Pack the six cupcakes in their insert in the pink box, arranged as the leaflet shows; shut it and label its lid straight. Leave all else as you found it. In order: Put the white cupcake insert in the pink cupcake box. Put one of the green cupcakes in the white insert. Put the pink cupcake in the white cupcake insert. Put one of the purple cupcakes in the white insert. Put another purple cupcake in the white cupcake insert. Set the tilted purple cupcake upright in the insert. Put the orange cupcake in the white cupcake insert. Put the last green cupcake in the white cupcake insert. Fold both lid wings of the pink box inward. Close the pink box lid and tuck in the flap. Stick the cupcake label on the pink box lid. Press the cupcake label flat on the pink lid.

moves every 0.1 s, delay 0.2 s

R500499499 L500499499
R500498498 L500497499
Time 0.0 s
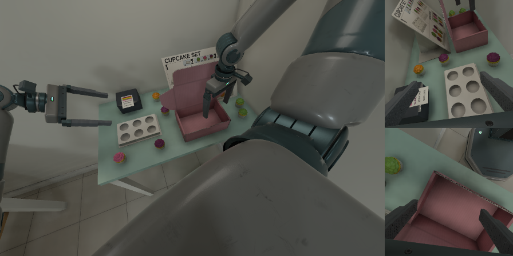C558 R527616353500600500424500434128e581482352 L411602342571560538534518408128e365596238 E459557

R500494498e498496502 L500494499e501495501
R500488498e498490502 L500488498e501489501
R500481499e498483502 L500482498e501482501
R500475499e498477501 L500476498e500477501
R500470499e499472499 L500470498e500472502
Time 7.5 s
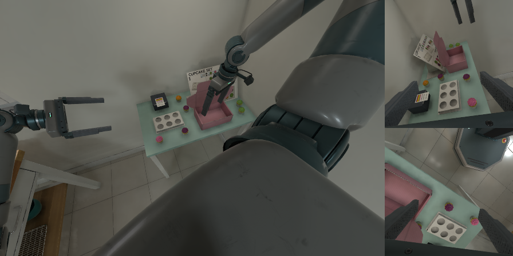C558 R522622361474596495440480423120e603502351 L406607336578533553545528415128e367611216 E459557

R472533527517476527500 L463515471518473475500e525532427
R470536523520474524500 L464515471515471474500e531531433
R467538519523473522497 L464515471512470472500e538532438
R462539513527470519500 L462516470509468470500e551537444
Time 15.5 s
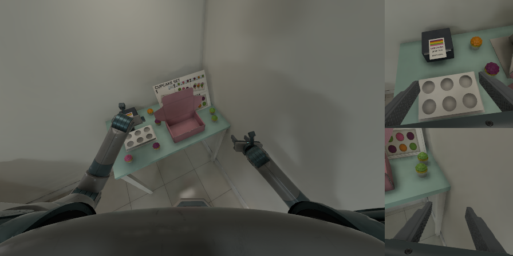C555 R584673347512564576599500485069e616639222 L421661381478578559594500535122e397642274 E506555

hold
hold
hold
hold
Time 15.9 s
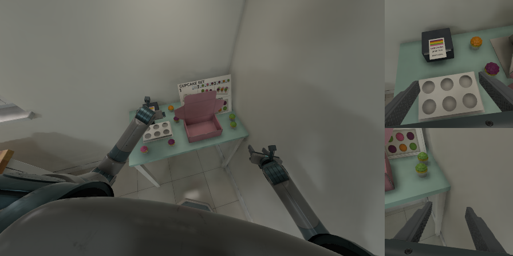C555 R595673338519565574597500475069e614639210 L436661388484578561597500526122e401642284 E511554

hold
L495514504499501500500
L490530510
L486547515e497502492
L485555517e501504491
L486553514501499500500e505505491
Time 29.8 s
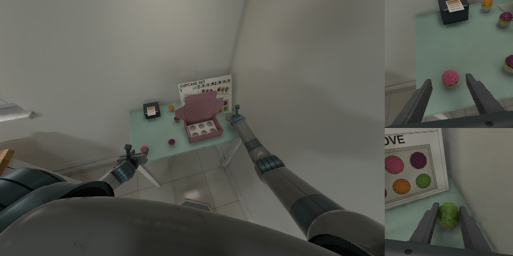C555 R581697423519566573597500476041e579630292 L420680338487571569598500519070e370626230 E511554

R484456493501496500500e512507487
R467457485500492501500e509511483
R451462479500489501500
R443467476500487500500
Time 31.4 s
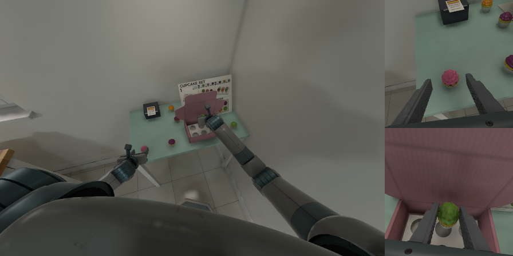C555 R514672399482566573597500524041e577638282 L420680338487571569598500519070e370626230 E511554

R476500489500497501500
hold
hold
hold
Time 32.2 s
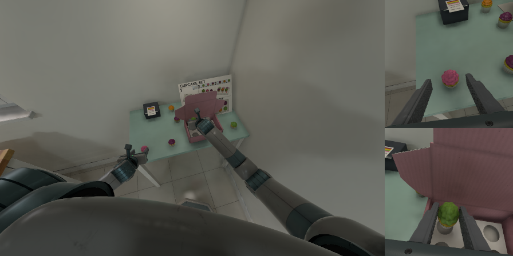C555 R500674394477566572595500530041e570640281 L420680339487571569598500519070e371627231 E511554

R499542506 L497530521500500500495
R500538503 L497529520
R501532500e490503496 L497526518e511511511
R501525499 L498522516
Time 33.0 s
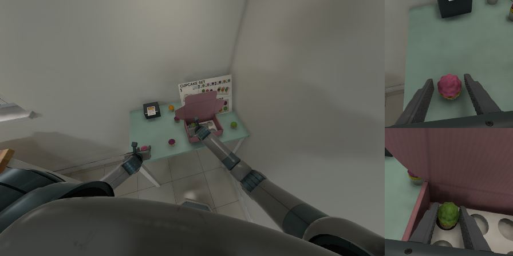C555 R500695397477566572595500530041e565641279 L418697351486571569598500519063e376633238 E511554

R501500498500500500513 L500499499500500500477
hold
hold
hold
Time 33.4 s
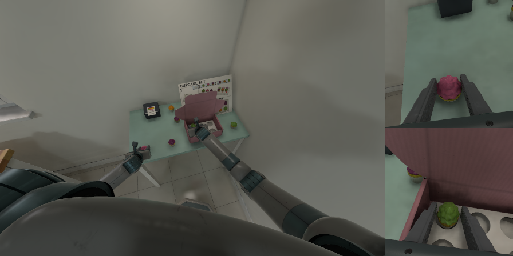C555 R500696397477566572595500530054e565641279 L418697352487571569598500519047e376633238 E511554

L501499499
hold
hold
R504485490 L501483499
R507471481 L504467500
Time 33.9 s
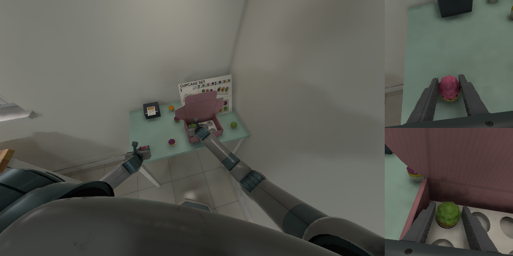C555 R500696396477566572595500530054e565641279 L418697352487571569598500519041e376633238 E511554

R508456475e521505487 L519460508501499500500
R510448474e521504489 L537465515
R519449473500501500500e524503487 L553473522500498500500
R531458471500503500500e530504482 L560479527500498500500
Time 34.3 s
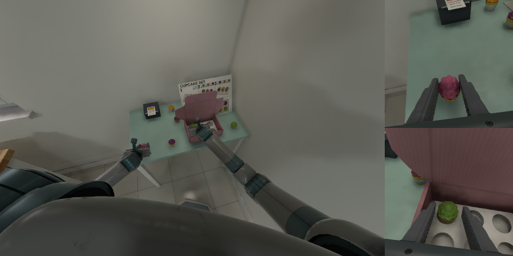C555 R502684390477566572595500530054e571643275 L423687354486571570598500519041e377634242 E511554

R544472466500505500500e535506472 L564483528
R554483462500507500504e538508464 L565484528500499500500
R560490460501508500500e538508458 L566485527
R562494459501510499507 L566485528
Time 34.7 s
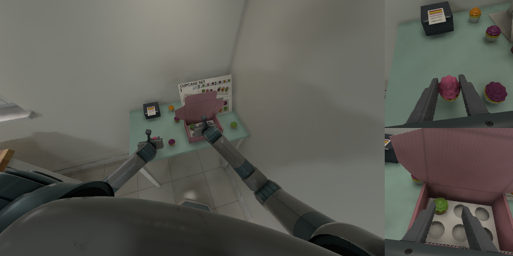C555 R512674381480566572596500527054e579644270 L440682362485571569598500521041e390642251 E511554

R563496459501511499500 L566486528500501500500
R562498459501513500511e532503452 L565486529500502500500e560510540
R563499459500514500500e529501450 L566486528500503499500e559506538
R563499459500514500504e526500450 L566486528500503499500
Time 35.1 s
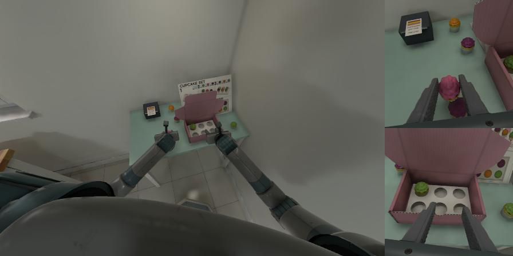C555 R534672367489565575599500514065e594647252 L463677373485571569598500521041e414651269 E511554

R564498460501515499500e525497450 L566486527500504500500
R564499461501515499500e525495451 L566488527500504500500
R564500462501515500500e525492452 L566491528501504500500
R562502464501514500500e525490455 L566495528501505499500
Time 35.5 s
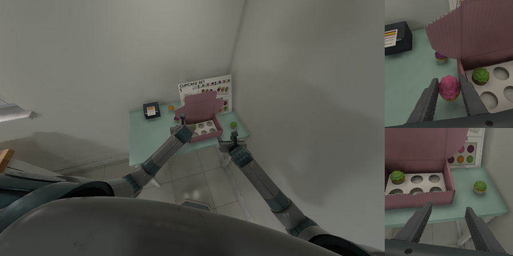C555 R555672354501565576600500498069e603646235 L485673382487571569598500518041e433651281 E511554

R553502470501511500500e521490462 L565499529500505499500
R541502476501508499500 L562501529500505499500
R525500485 L553502525500505499500
R512500492500503499500 L541502519
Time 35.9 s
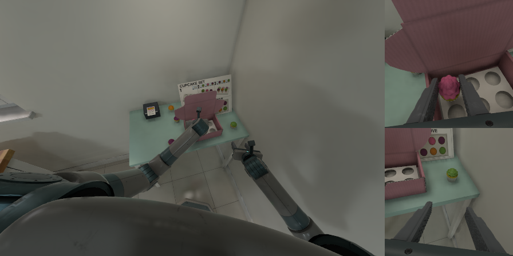C555 R572672344510564576599501486069e609643224 L504672391490571570599500513041e446648289 E511554

L524501511
L511500505
L502499501500501500500
hold
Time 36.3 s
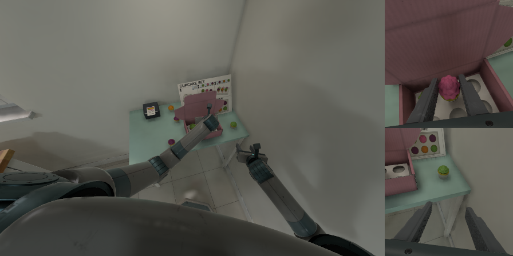C555 R576673341513564576598500482069e611642219 L517673397493571570599500510041e457644296 E511554

hold
hold
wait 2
R498499500 L497499500
R497499500
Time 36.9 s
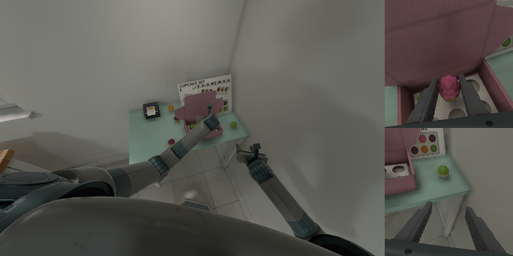C555 R577673341514564575598500482069e611642219 L518673398493571570600500509041e458643297 E511554

hold
hold
hold
L497512505
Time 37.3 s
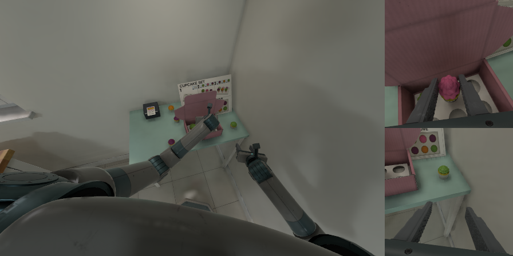C555 R576673342514564575598500482069e611642219 L517673398493571570600500509041e458643297 E511554

L495525511
L494537513
L495541510
L496539505
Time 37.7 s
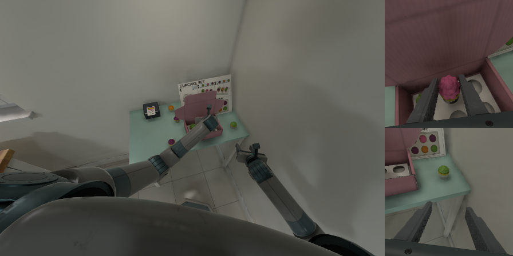C555 R576673342514564575598500482069e611642219 L516680401493571570600500509041e457643298 E511554

L498533502
L498527500
L499522499500500500512
L499514499
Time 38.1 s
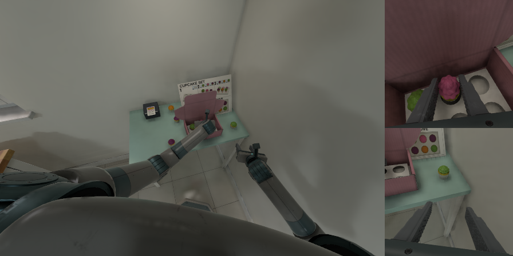C555 R576673342514564575598500482069e611642219 L516691402493571570600500509041e457643297 E511554

hold
L499502499
hold
hold
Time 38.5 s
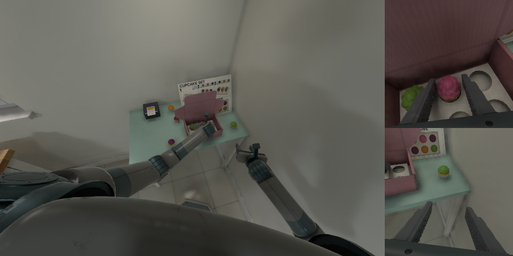C555 R576673342514564575598500482069e611642219 L516696402493571570600501509053e458643297 E511554

hold
L500485490e499504492
L500471481e496506487
L501455476
L498447477501501500500
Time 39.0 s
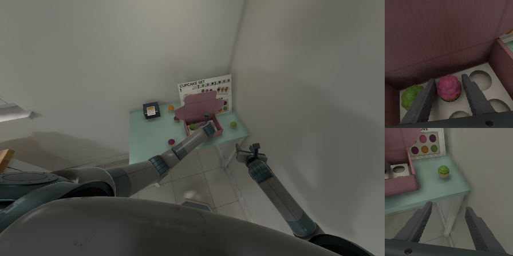C555 R576673342514564575598500482069e611642219 L516694401493571570600500509053e457644295 E511554

R499499499 L489445483501507500500
L476450488501515500500
L459465493502524499500
L446481495503530499506
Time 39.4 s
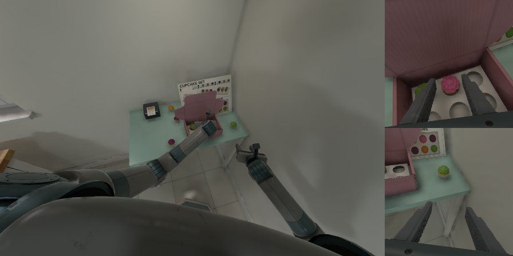C555 R576673342514564576598500482069e611642219 L515678394496570571600500505053e450646293 E511554

L439496493503532499500e386489495
L437505490503532499504e384478493
L437511489502530499500e389468492
L436515491502528499504e394456496
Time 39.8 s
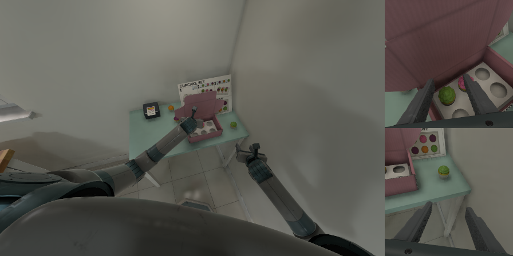C555 R576673342513564576598500482069e611642219 L498672392520568570596500473063e416644292 E511554

L436517497501523499500e402442508
L436516506500519499503e413430522
L441511523500514499500e434424538
L447506538499509500500e456426548
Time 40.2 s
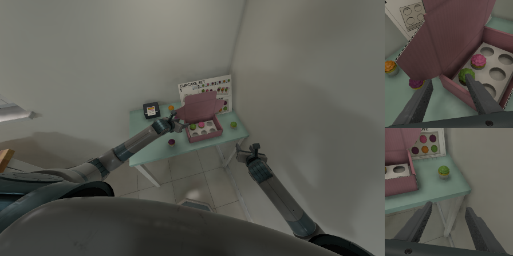C555 R576673342514564576598500482069e611642219 L479677390540567563584501446070e384628294 E511554

L461503545e480439549
L475501543e496455544
L488500529e503473530
Le504486517
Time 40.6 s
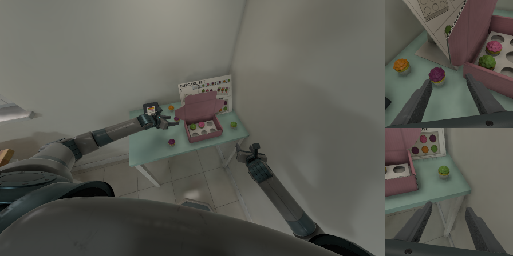C555 R577673342514564575598500482069e612642219 L464680401547567558578500437070e374607308 E511554

hold
hold
hold
hold
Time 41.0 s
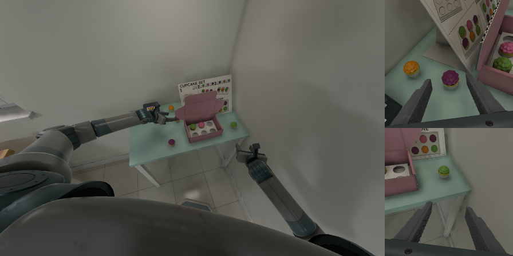C555 R576673342514564575598500482069e611642219 L461680407547567557578500437070e374604312 E511554

hold
hold
L502499499
L503499498
hold
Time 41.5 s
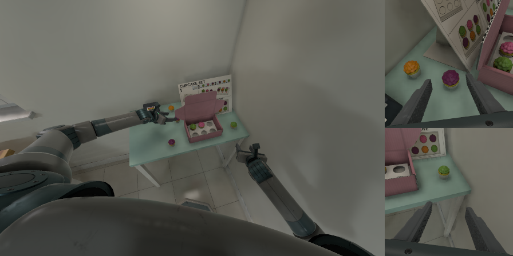C555 R576673342514564575598500482069e611642219 L461680407546567557578500437070e374604312 E511554

hold
hold
L507512506e512502511
L513525514500500500494e524505520
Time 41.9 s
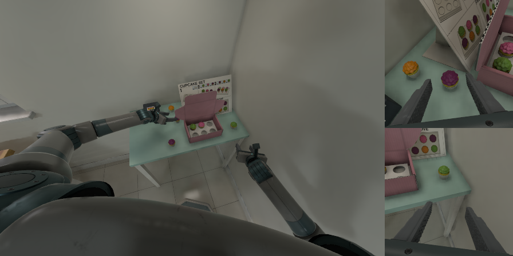C555 R576673342514564575598500482069e611642219 L462681407546567557578500437070e375604312 E511554

L518534520e534507526
L518536522e537508526
L516531519e535505524
L514524516e531502522
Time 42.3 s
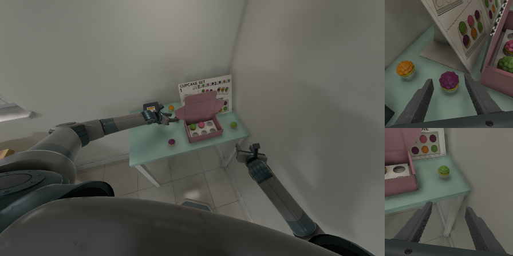C555 R576673342514564575598500482069e611642219 L467690413547567557578499437064e383606318 E511554

L508514510e521500515
L505506505500499501497e513500509
L501501501
L501499499500500500479
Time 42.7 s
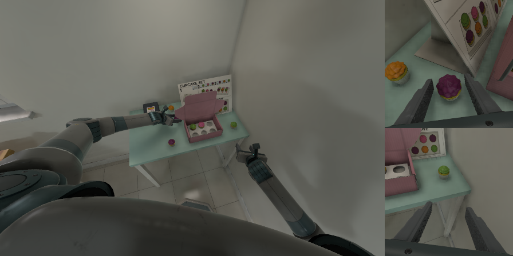C555 R576673341514564575598500482069e611642219 L470697417547567557578500437063e390606323 E511554

hold
hold
hold
hold
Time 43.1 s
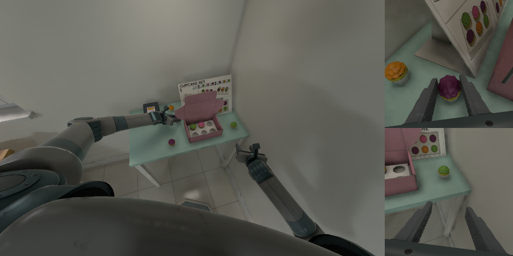C555 R576673342514564575598500482069e611642219 L470697417546567557578500437043e391606324 E511554

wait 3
L500499498
L499500498
hold
hold
L495488493
L491477487
L485467477500499500500
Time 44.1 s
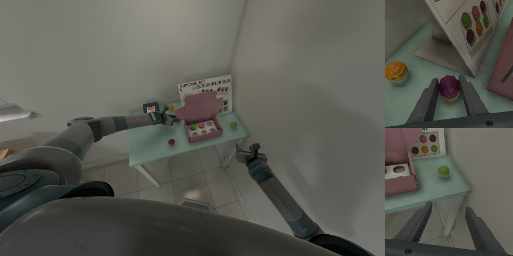C555 R576673342514564575598500482069e611642219 L470697417547567557578500437041e391606324 E511554

L481466465500498500500
L487469453500496500500
L498473446500494500500
L514475445501491500500
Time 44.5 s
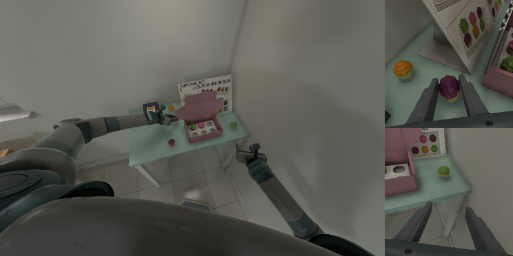C555 R576673341514564575598500482069e611642219 L465688409545568558579500439041e378604315 E511554

L527475450501489500500e500529471
L541475460501487499500e518536482
L550476471501486499500e535539494
L556478484500485500500e552541505
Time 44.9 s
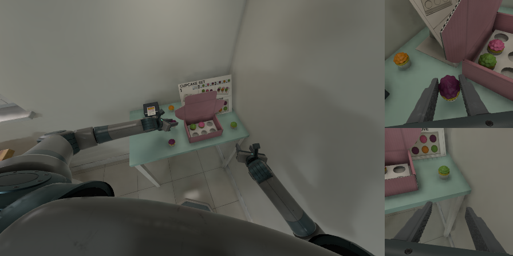C555 R577673342514564575598500482069e612642219 L468681393540568561584500445041e374609307 E511554

L560480494500483500500e566541512
L562484503500482500500
L563488509500481500500
L562492514501480500500
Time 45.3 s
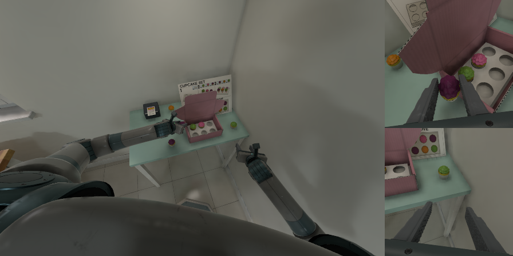C555 R577673342514564575598500482069e611642219 L485674387530568567592500460041e388622307 E511554

L561495518501480500500
L560499520500480500500
L559501522500480500500
L558503522500481500500
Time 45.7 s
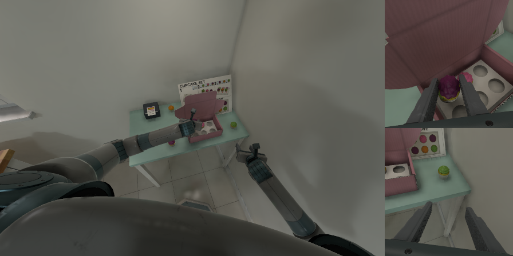C555 R576673342514564575598500482069e611642219 L505671391514568572598500481041e416632312 E511554

L555504521500482500500
L545504517501486500500
L533503513501490500500
L518501507500494500500
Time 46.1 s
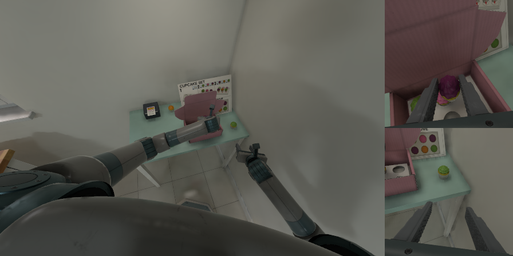C555 R576673342514564575598500482069e611642219 L527673400496568573600500506041e454631317 E511554

L507500503500497500500
hold
hold
hold
